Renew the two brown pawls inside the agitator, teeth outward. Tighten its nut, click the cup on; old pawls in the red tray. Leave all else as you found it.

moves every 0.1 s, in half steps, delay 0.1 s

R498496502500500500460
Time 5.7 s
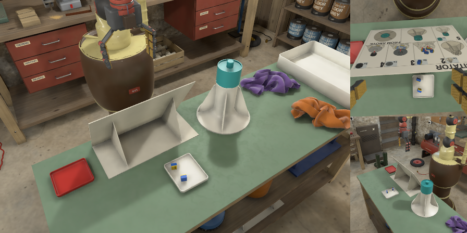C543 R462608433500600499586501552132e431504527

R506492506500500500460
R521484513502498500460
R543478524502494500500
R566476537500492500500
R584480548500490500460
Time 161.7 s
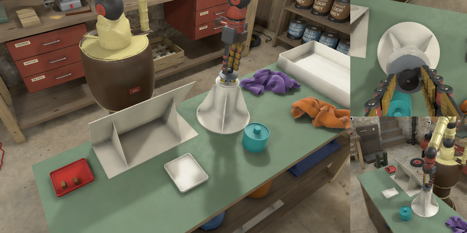C543 R552645479500600499565500576043e474521525

R498496500500394500500
R496496500500394500500
R496496500500396500500
R496496502500396500500
R498496502500394500500
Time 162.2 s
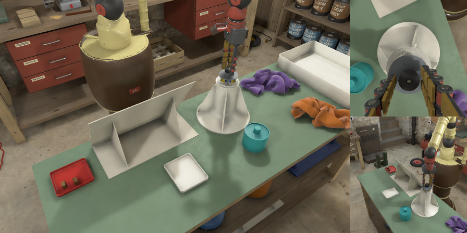C543 R552645478500600500472500596043e474521525

R498496502500394500500
R496496500500396500500
R496496500500396500500
R496496500500394500500
R498496502500394498500
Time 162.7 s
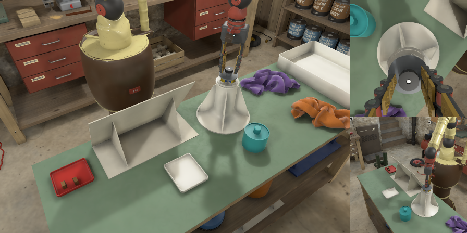C543 R552645479500600499404500529043e474521525

R498496502500396498500
R496496500500402500460
R496496500500438500460
R498498500500480500460
R496498500500498500500
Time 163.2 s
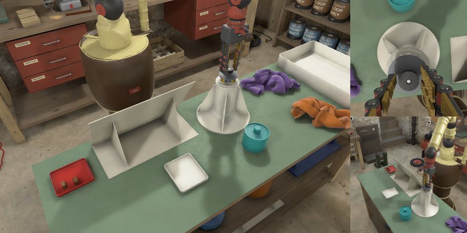C543 R553645479500600499411500454043e474521525

R496496502
R496494502500500500462
hold
hold
hold
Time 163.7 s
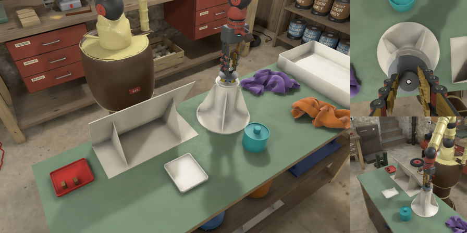C543 R553645479500600499411500454032e474521525

hold
R498496502500508500500
R498494502500544500500
R498494502500584500500
R498494500500604500500
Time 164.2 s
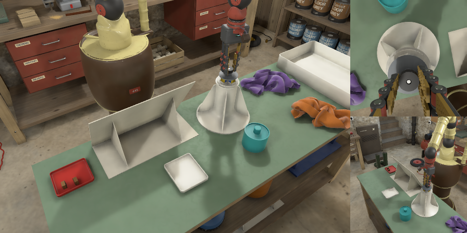C543 R552645479500600499403500475032e474521525

R498494500500606500500
R498494500500606500500
R498494500500606500500
R498494500500606500500
R498494500500606500500
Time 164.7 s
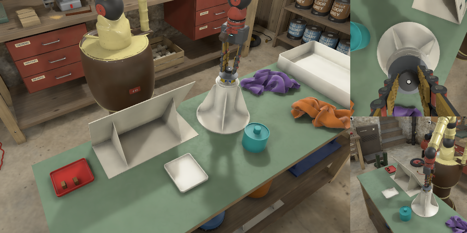C543 R552645479500600500427500568032e474521525

R498494500498606500500
R498494500498606500500
R498494500500606500500
R498494500500606498500
R496494500498606500500
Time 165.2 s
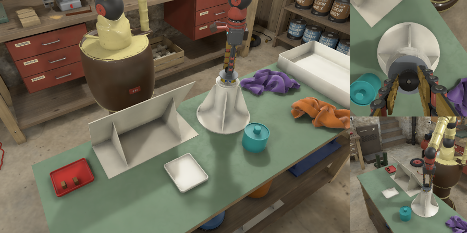C543 R553645479500600500518500598032e474522525

R496492500498606500500
R496492500498606500500
R496492500498606500500
R496494500498608500500
R496498500498610500500
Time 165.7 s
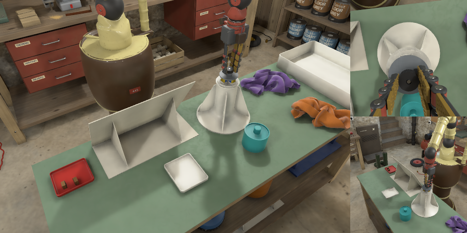C543 R553645479500600500592500538032e474521525

R496500500498610500500
R496502500498606500500
R496502500500592500500
R496502500500576500500
R496502500500564500500
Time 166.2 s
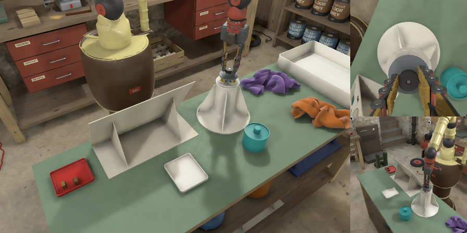C543 R553645479501600500585499447032e474522525

R496502500500554500500
R496502500500546500500
R496502500500540500500
R496502500500534500500
R496502500500530500500
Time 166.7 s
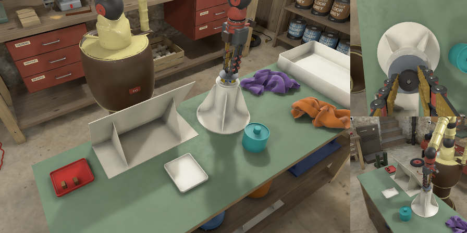C543 R553645479501600499553499415032e474522525

R496502500500526500500
R496502500500524500500
R494502500500516500500
hold
hold
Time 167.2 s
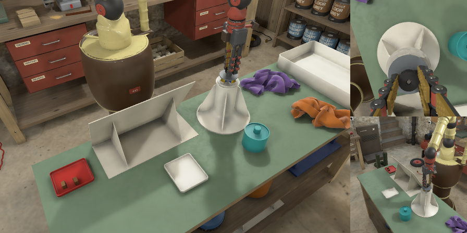C543 R553645478501600499537499407032e474522525

R496496500500500500500
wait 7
R496496500500500500516
hold
hold
hold
hold
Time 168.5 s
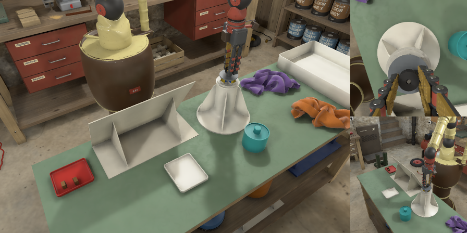C543 R553645478501600500537499407036e474522525

hold
hold
R498488502
R496474504500502500500
R500464498500496500500
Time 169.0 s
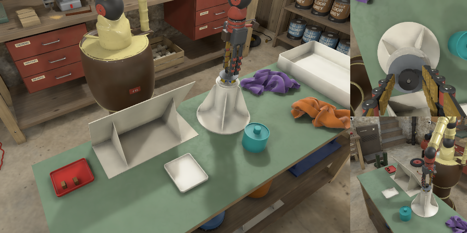C543 R553643478500600499536499407048e473521526

R505460486500486500500
R518468465500470500500
R531482442500452500500
R537498432500440500500
R537508432500436500500
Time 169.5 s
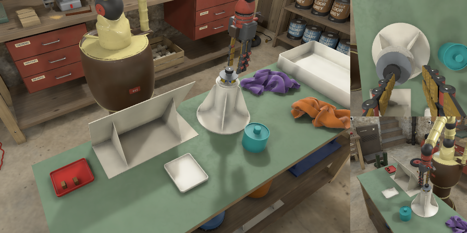C543 R558637469500600499561499421048e476522522

R533514440500434500500
R529516445498432500500
R528520449498432498500
R526522451500432498500
R524526453500432498500
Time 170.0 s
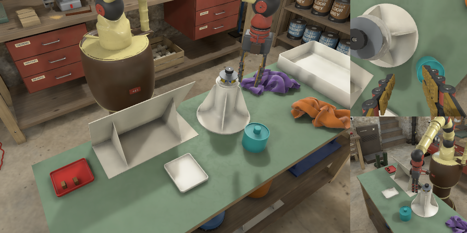C543 R568643453500600500596500472048e486534511

R526530453498434498500
R524536457498434498500
R522542459500432498500
R522546461500432498500
R520554461498432498500
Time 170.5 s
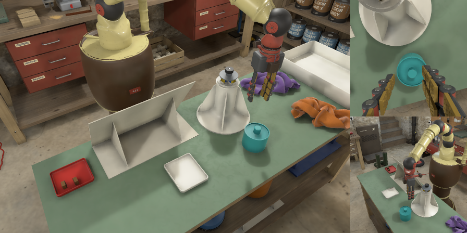C543 R575653440500600500594500535048e494547502

R515564469498438498500
R511568477498444498500
R505560486498456498500
R502546494500472498500
R498530500500486498500
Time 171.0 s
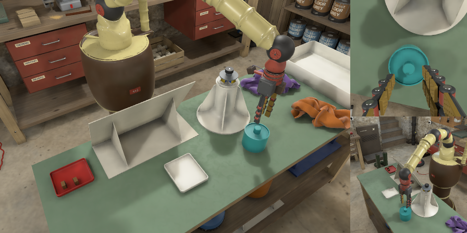C543 R579672433500600500563500577048e501564495

R496518500
R496508502498498500500
R496502502
hold
hold
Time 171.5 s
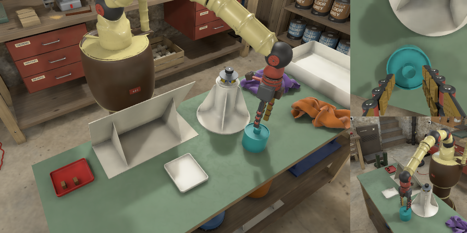C543 R579675433500600499561501579048e501566495

R496498500
R498508502
R498520502
R498530502
R498534500
R496530500
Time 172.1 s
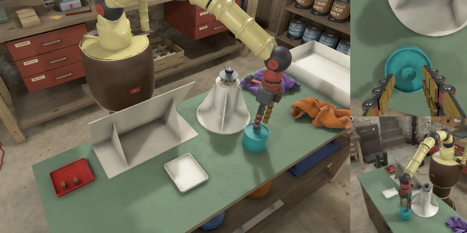C543 R579680433500600499561501579048e502568494

R494524502
R496514502
R498508502
hold
hold
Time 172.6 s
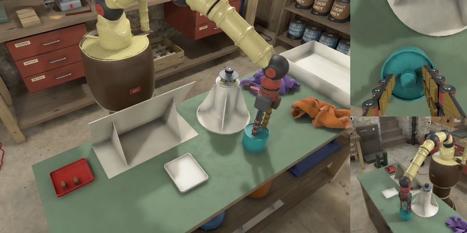C543 R579687433500600499561501579048e503572493

R496496500500500500460
R496496500500500500460
R496496502500500498460
R496496502
R496496502500500500460
R498494500500500500461
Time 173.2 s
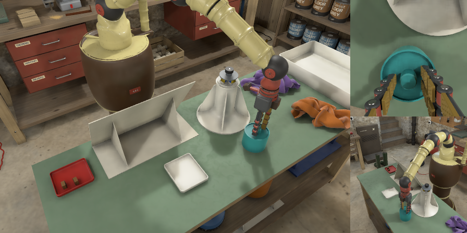C543 R579687433500600499561500579039e503572493

hold
hold
R496496502
hold
hold
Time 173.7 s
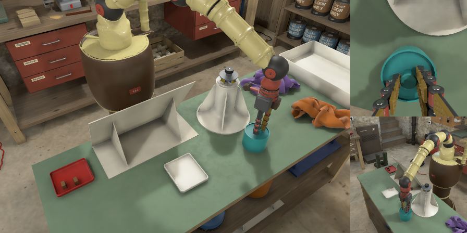C543 R579687433500600499561500579026e503572493

hold
R496480500
R496462502
R496436504
R494416508
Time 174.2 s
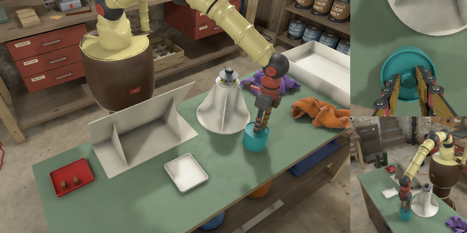C543 R579684433500600499561500579026e502570494

R491402512500498500500
R485398519502496502500
R483398527502494502500
R481400533
R478402539500496500500
